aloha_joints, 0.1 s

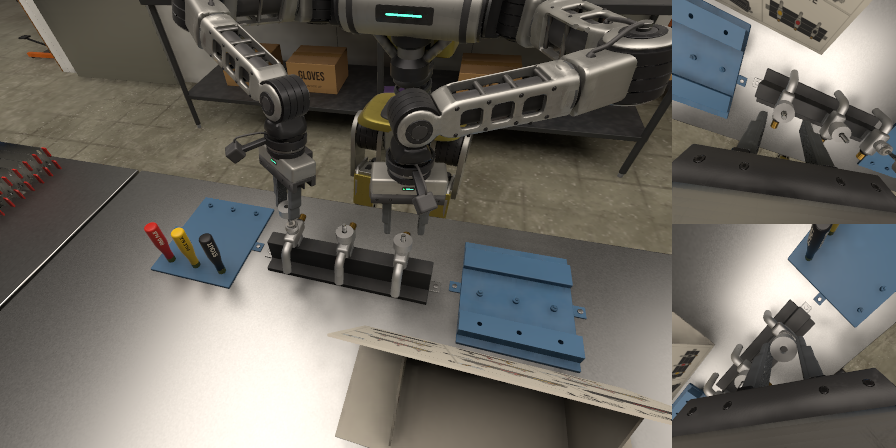R joints 105 23 -112 92 -86 75 -85, 493 -96 1018, 16 -8 -98, -47 -88 0, 33. L joints 96 32 -99 94 -85 84 -102, 468 122 1020, 0 0 -100, 29 -96 0, 46. Torso joints 478. Base. Camera 896 223 1498, -60 -33 -73, -40 91 -8
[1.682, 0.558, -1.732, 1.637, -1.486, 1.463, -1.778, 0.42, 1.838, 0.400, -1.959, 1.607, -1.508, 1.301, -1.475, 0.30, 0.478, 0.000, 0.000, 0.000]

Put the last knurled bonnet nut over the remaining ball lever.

[1.682, 0.558, -1.732, 1.638, -1.487, 1.463, -1.777, 0.42, 1.825, 0.399, -1.967, 1.608, -1.522, 1.287, -1.470, 0.00, 0.478, 0.000, 0.000, 0.000]
